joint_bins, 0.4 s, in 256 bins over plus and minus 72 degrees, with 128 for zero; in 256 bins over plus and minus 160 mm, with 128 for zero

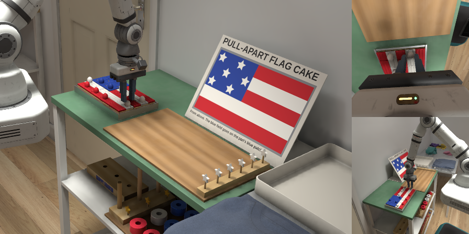R joints -18 41 121 0 18 94, 482 135 67, 0 0 -100, -98 -22 0, 22. Torso joints 583. Base. Camera -118 -1354 803, 42 79 -45, 89 -44 5

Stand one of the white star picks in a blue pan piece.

145 122 123 128 139 112 50 128 128 128 128
